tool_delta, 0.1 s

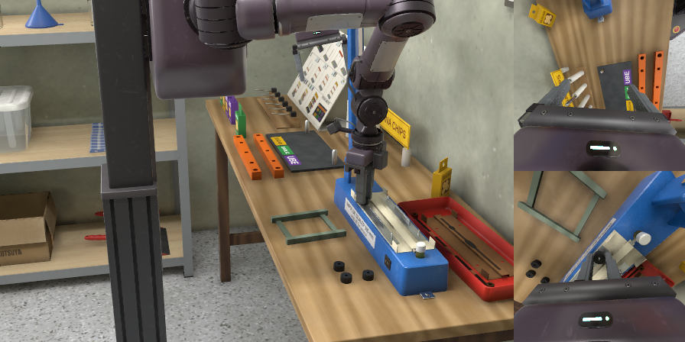R 235 643 1396, 0 100 0, 57 0 82, 22. L 173 446 1745, 21 98 -7, -97 22 7, 110. Base. Camera 726, 0 38 92, 100 1 0

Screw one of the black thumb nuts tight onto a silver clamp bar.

R500500501500500555478 L501500500 B500500500
